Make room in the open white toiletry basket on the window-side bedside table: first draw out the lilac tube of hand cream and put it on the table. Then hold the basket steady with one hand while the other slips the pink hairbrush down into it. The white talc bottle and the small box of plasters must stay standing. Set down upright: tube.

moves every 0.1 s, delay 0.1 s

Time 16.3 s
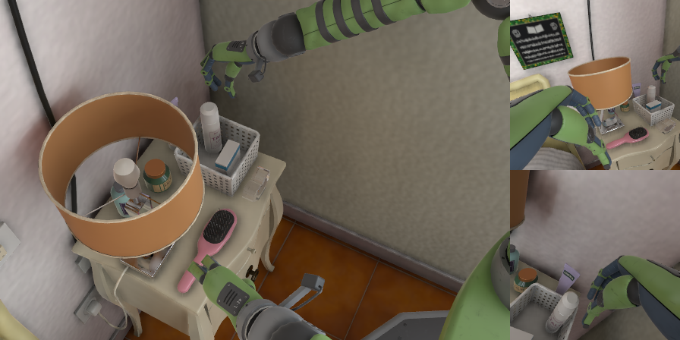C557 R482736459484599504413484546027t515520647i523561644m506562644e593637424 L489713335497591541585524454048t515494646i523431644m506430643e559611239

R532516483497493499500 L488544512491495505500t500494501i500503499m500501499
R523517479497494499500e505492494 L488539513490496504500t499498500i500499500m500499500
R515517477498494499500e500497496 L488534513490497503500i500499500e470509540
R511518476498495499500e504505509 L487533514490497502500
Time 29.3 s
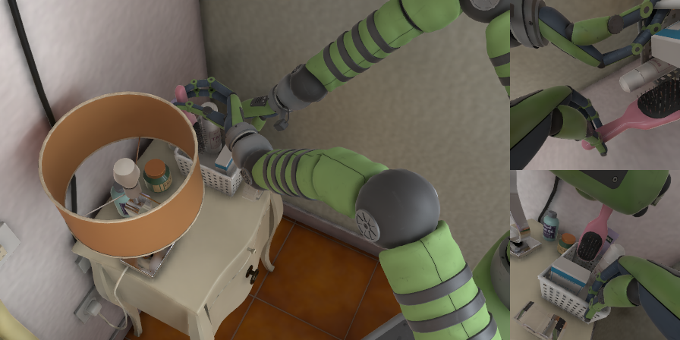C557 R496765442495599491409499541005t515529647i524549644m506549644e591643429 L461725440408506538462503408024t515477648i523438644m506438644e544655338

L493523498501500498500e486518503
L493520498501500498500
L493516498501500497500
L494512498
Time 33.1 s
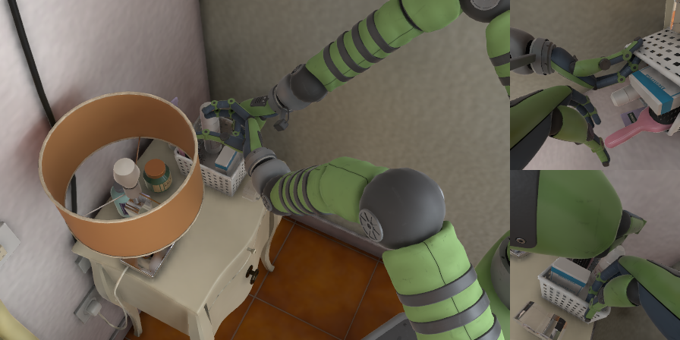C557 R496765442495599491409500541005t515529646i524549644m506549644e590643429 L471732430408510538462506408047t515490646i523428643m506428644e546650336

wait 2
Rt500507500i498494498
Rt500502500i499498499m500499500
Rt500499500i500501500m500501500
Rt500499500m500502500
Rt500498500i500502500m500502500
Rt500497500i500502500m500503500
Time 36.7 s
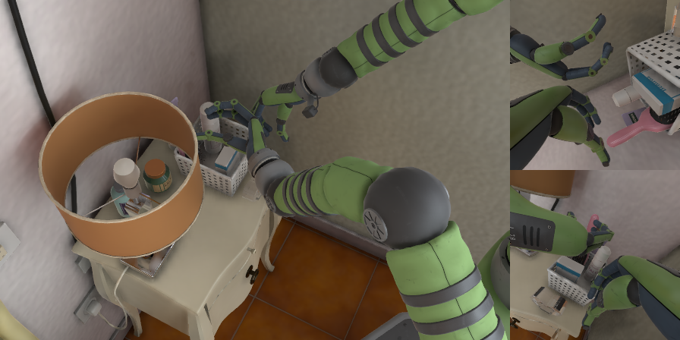C557 R509752440495599491409500541029t515519647i523562644m506562644e604631425 L472732429408510538462506408047t515490646i523428643m506428644e546650336

hold
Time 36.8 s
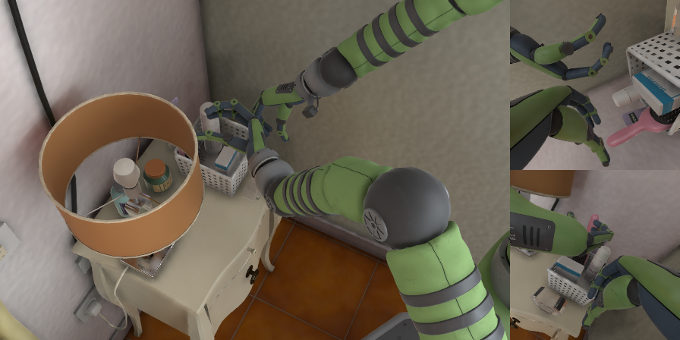C557 R510752440495599491409500541029t515519647i523562644m506562644e604631425 L472732429408510538462506408047t515490646i523428643m506428644e546650336

hold
hold
hold
hold
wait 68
done
